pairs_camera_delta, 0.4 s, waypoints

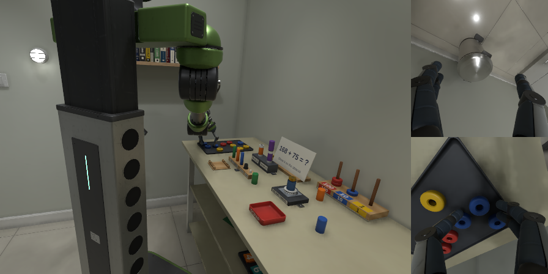R 18 40 1457, -5 92 40, -96 -15 23, 59, tips 0 -39 145, 12 38 147, -12 38 147. L -577 164 1550, -34 90 27, -66 -2 -75, 126, tips 0 75 145, 12 -74 147, -12 -74 147. Base. Camera 1292, 5 -95 -30

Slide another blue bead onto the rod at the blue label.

R: position x=-1 y=+16 z=+5 rotation rx=-0.1 ry=+0.0 rz=+0.0 grip=-15 thumb thumb_x=+0 thumb_y=+8 thumb_z=+0 index index_x=+0 index_y=-8 index_z=+0 middle middle_x=+0 middle_y=-8 middle_z=+0 | L: position x=+0 y=+0 z=+0 | base forward=+0 left=+0 turn_left=+0.0
